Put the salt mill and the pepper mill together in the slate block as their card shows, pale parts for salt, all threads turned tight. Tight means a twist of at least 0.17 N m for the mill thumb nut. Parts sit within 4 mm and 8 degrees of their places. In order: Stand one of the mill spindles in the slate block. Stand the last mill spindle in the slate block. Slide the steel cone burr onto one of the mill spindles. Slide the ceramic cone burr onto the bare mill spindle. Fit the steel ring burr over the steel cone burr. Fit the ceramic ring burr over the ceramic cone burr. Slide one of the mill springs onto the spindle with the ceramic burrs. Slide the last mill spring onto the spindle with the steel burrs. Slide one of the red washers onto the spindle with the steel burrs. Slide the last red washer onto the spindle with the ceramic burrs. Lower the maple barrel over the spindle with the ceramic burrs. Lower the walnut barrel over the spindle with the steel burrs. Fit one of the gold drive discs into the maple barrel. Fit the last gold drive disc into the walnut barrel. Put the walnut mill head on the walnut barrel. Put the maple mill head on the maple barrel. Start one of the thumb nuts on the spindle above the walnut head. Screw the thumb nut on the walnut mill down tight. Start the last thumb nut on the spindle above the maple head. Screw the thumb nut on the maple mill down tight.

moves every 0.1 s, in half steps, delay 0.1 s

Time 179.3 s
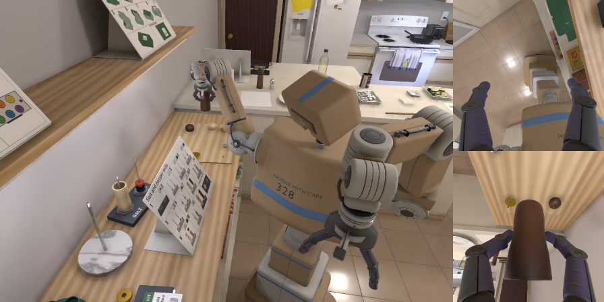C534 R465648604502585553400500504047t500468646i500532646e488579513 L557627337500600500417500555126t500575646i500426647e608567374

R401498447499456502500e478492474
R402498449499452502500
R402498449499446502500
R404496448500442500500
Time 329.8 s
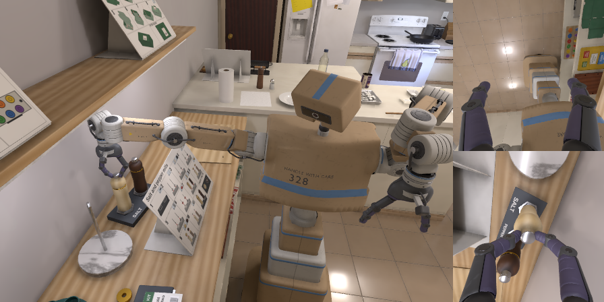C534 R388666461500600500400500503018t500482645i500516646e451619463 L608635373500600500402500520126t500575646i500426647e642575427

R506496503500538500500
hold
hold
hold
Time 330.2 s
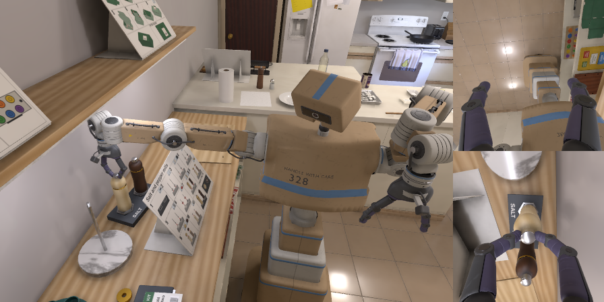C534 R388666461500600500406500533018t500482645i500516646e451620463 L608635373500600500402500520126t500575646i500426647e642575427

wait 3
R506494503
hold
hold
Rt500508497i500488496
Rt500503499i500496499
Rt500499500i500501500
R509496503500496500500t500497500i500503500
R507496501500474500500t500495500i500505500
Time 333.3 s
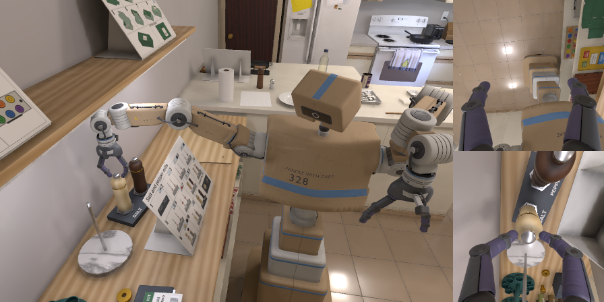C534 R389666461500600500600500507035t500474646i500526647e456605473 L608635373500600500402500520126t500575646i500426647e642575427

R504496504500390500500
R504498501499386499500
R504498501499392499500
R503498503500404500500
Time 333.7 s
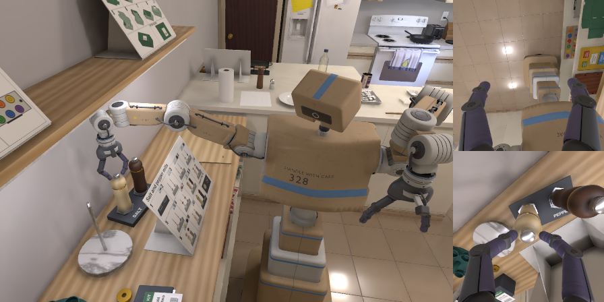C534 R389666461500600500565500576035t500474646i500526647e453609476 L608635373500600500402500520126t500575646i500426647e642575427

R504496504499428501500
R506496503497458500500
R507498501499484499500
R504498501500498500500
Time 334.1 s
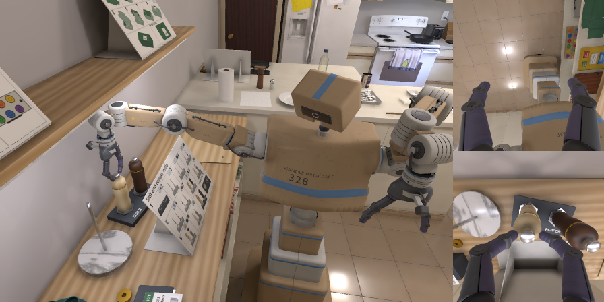C534 R389666461500600500517500599035t500474646i500526647e451613478 L608635373500600500402500520126t500575646i500426647e642575427

hold
R506496503
hold
hold
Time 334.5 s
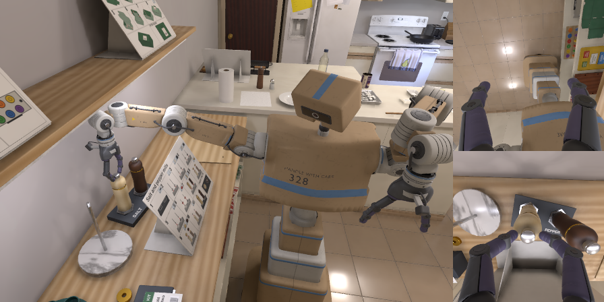C534 R389666461500600500516500599035t500474646i500526647e451614478 L608635373500600500402500520126t500575646i500426647e642575427

Rt500504500i500494500
hold
R503498500t500504500
Rt500504501i500494500
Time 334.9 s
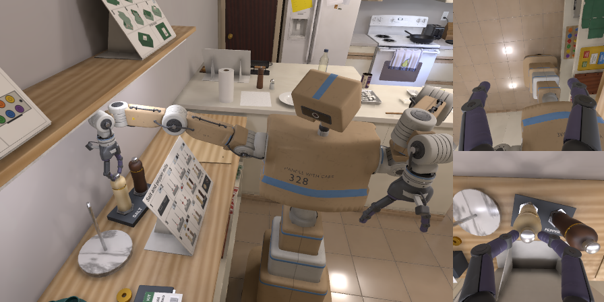C534 R389666461500600500516500599028t500477646i500522647e451613478 L608635373500600500402500520126t500575646i500426647e642575427

Rt500504500i500494500
R506496503t500505500i500494500
Rt500502499i500497499
Rt500506498i500492497
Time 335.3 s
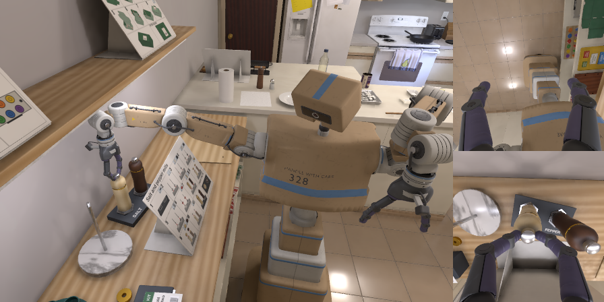C534 R388666461500600500516500599020t500481646i500518647e451614478 L608635373500600500402500520126t500575646i500426647e642575427

Rt500510496i500486494
Rt500512496i500483493
R506496503500502500500
R506496503500516500500i500483493
R504496501500532500500t500511496
R504496501500552500500
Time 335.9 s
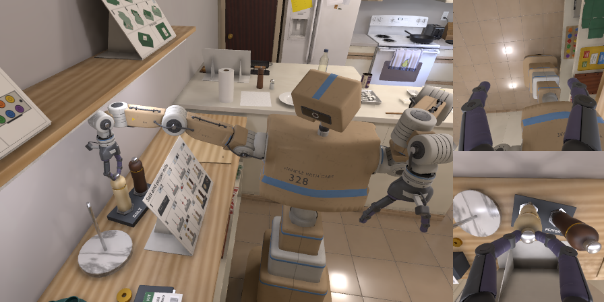C534 R389666461500600500520500598018t500482646i500517647e451613477 L608635373500600500402500520126t500575646i500426647e642575427

R506496503500570500500
R506496503499588501500
R504496501499602501500
R504496501500608500500
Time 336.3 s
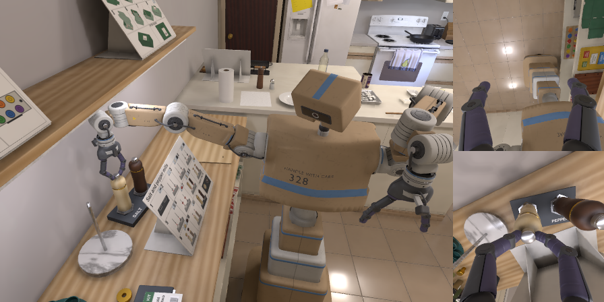C534 R389666461500600500563500578018t500482646i500517646e453609476 L608635373500600500402500520126t500575646i500426647e642575427

R504496501500610500500
R504496501501608501500
R504496501501608501500
R504496501501610499500
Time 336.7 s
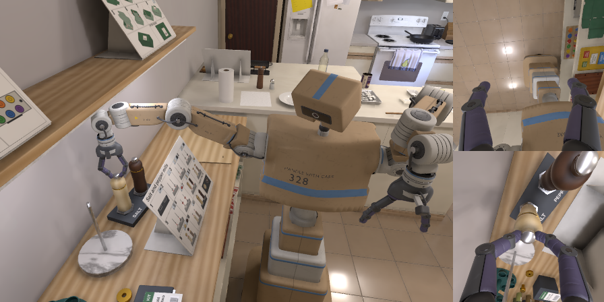C534 R389666461500600499599500512018t500482646i500517646e456605474 L608635373500600500402500520126t500575646i500426647e642575427

R504496501500608500500
R503496503500608500500
R504496501500608500500
R504496501500608500500
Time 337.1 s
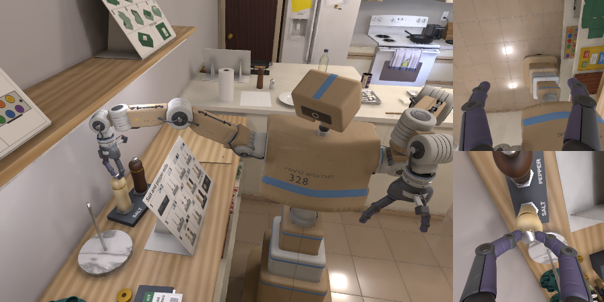C534 R389666461500600499579500439018t500482646i500517646e456604472 L608635373500600500402500520126t500575646i500426647e642575427

R504496501501610501500
R503496503501610499500
R504496504501610499500
R504496504500610500500
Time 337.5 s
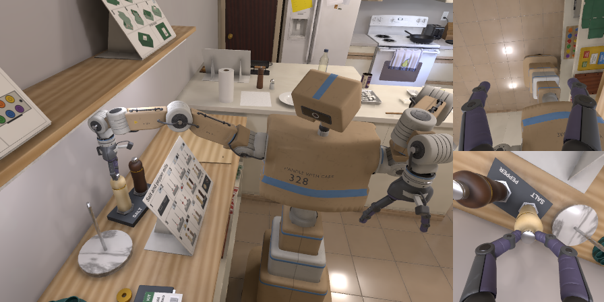C534 R389666461500600500515500401018t500482646i500517646e456606469 L608635373500600500402500520126t500575646i500426647e642575427

R506496503500610500500
R504496501500608500500
R504496501500610500500
R506496503500608500500
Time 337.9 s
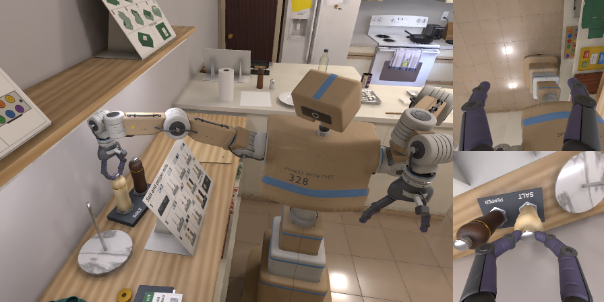C534 R388666461500600500441500419018t500482646i500517646e453612466 L608635373500600500402500520126t500575646i500426647e642575427

R506498503500606500500
R506498503500610500500
R506496503500606500500
R506496503499590499500
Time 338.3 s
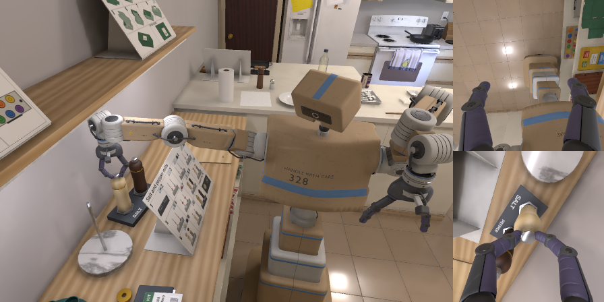C534 R388666461500600500401500483018t500482646i500517646e452618463 L608635373500600500402500520126t500575646i500426647e642575427

R506496503499568499500
R506496503500536500500e500498500
hold
R506496503500502500500
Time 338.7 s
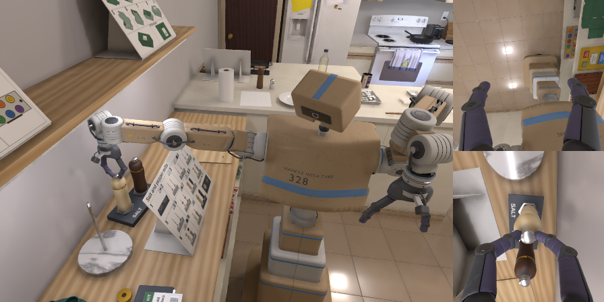C534 R388666461500600500405500532018t500482646i500517646e451620463 L608635373500600500402500520126t500575646i500426647e642575427

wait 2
Rt500509497i500488496
Rt500503499i500496499
Rt500499500i500501500
R506496503500496500500t500497500i500503500
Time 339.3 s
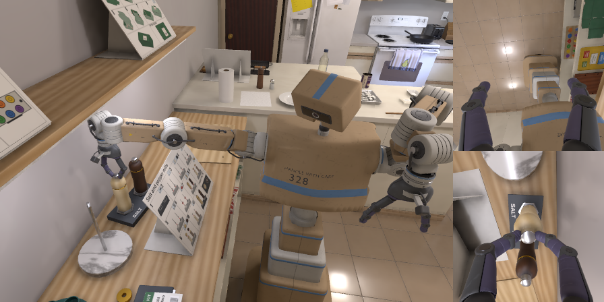C534 R388666461500600500406500533019t500481646i500517647e451619463 L608635373500600500402500520126t500575646i500426647e642574427

R506496503500474500500t500495500i500505500
R506496503500446500500t500492500i500508500
R504498501499416501500t500495500i500506500
R504498501499398501500t500498500
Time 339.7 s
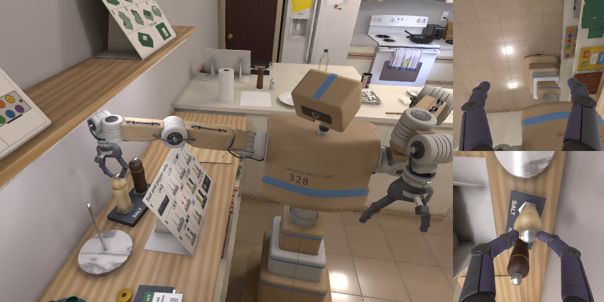C534 R388666461500600500400500508032t500474646i500524647e451618464 L608635373500600500402500520126t500575646i500426647e642574427

R506496503500388500500
R506496503501388501500
R506496500500386500500
R504496501500388500500
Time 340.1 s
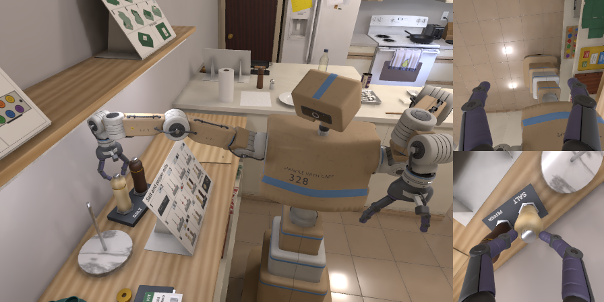C534 R389667461500600500424500436035t500474646i500526647e453612466 L608635373500600500402500520126t500575646i500426647e642574427

R506496503500386500500
R506496503499388501500
R504496501499388501500
R503496503499388501500
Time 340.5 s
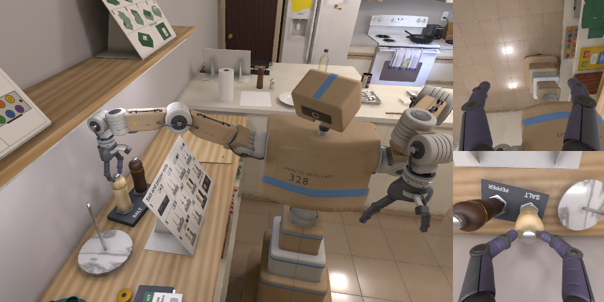C534 R389667461500600500493500400035t500474646i500526647e455606469 L608635373500600500402500520126t500575646i500426647e642575427

R503496503500388500500
R504496501500386500500
R504496501499386501500
R503496503499386501500
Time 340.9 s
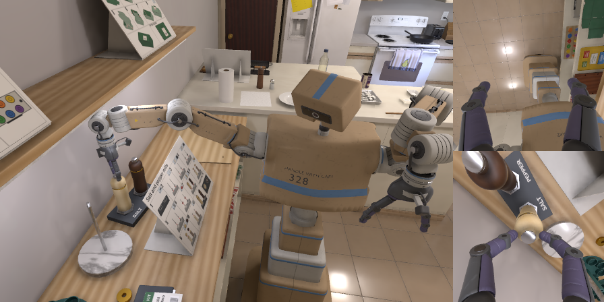C534 R389666461500600500566500425035t500474646i500526647e456604471 L608635373500600500402500520126t500575646i500426647e642575427

R504496504500386500500
R503498503500390500500
R504496501499388501500
R504496501499388501500
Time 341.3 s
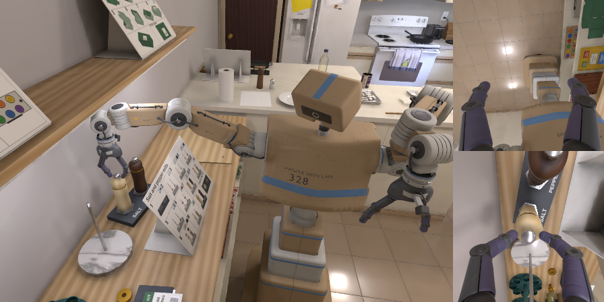C534 R388666461500600500600500497035t500474646i500526647e456605473 L608635373500600500402500520126t500575646i500426647e642575427

R504496501500388500500
R503498503500388500500
R503498503499388499500
R506498503499392499500
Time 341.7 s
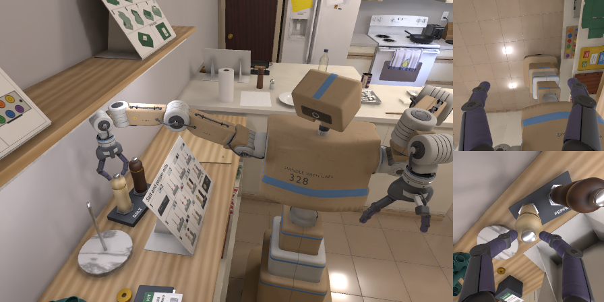C534 R388666461500600500573500569035t500474646i500526647e454608475 L608635373500600500402500520126t500575646i500426647e642575427

R506498503500404500500
R506496503499424501500
R506496503499456499500
hold
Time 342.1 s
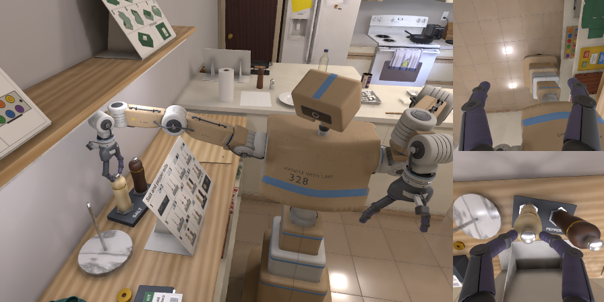C534 R388666461499600500518500598035t500474646i500526647e451614478 L608635373500600500402500520126t500575646i500426647e642575427

R504498501500498500500
R504498501
hold
hold
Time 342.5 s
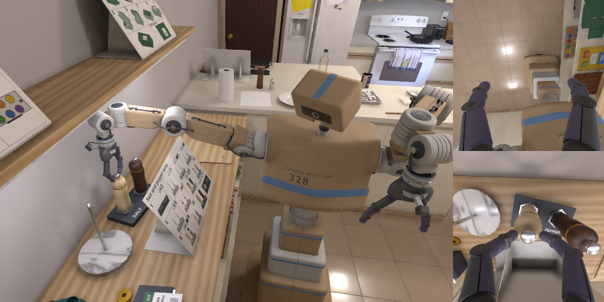C534 R388666461500600500516500599035t500474646i500526647e450615478 L608635373500600500402500520126t500575646i500426647e642575427

Rt500505500i500494500
hold
R506496503t500505500
Rt500505500i500494500
Rt500505500i500494500
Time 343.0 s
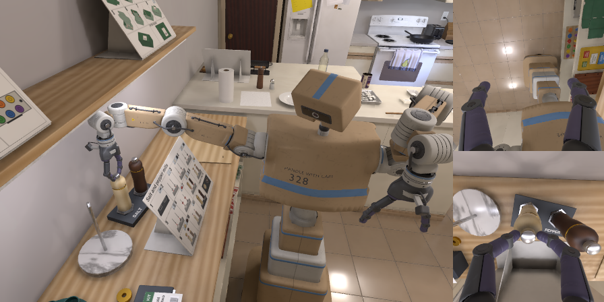C534 R388666461500600500516500599025t500479646i500521647e450615478 L608635373500600500402500520126t500575646i500426647e642575427

Rt500501500i500494500
Rt500504498i500495498
Rt500508497i500489496
Rt500513495i500484493
hold
R506496503500504500500i500483493
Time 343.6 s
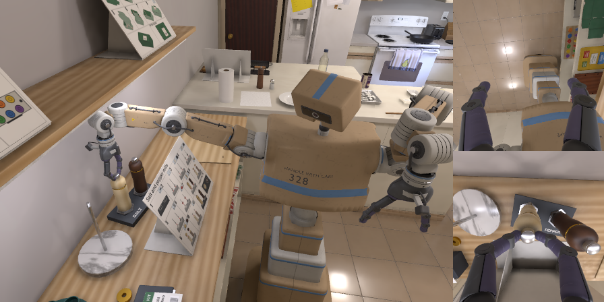C534 R388666461500600500516500599020t500481646i500517647e450615478 L608635373500600500402500520126t500575646i500426647e642575427

R506496503500516500500t500512496
R506496503499532501500
R504496501499554501500
R506496503500570500500t500510497i500486495
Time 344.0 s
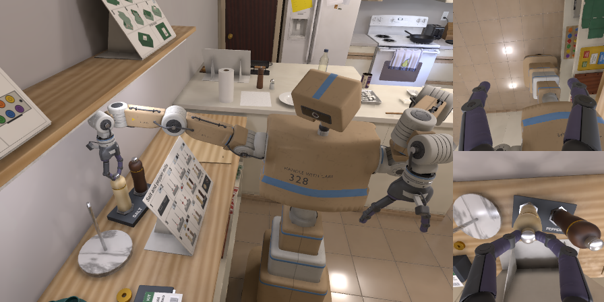C534 R389667461500600500527500596019t500482646i500517647e451613478 L608635373500600500402500520126t500575646i500426647e642575427

R506496503500588500500t500507498i500491497
R504496501500600500500t500506498i500492497
R504496501500608500500
R504496501500608500500t500508497i500490496
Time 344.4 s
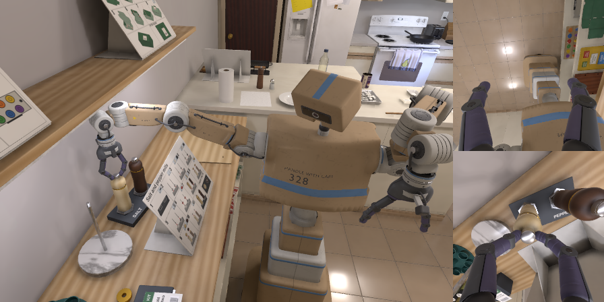C534 R389666461500600500576500565019t500481646i500517647e453609476 L608635373500600500402500520126t500575646i500426647e642575427

R504496501501608501500i500488496
R504496501501608501500t500510497i500486495
R504496501500608500500t500510496i500485494
R504496501500608500500t500511496i500483494
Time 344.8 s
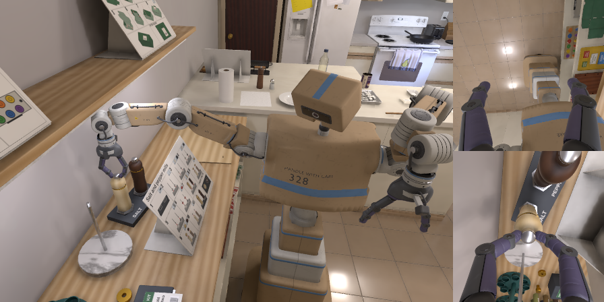C534 R389667461500600500600500493019t500482646i500517647e456604473 L608635373500600500402500520126t500575646i500426647e642575427

R504496501500610500500
R504496501500608500500
R504496501500608500500i500483493
R504496504501610499500
